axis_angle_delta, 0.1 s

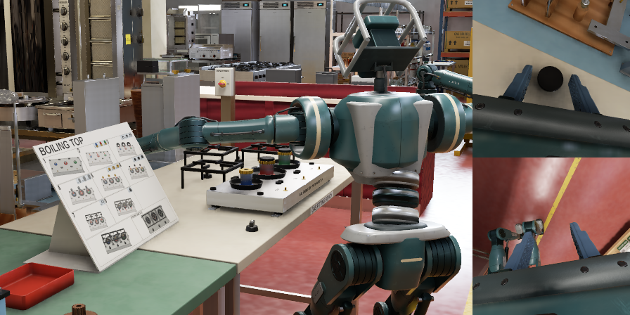R 385 -362 1010, -1 -1 -100, -1 -100 1, 58. L 430 830 844, 30 65 -70, 90 -43 -1, 59. Base. Camera -1756 911 1362, 95 -26 -18, -26 -97 0

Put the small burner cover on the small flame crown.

left gripper: 1.9
base: 0.0 0.0 0.0
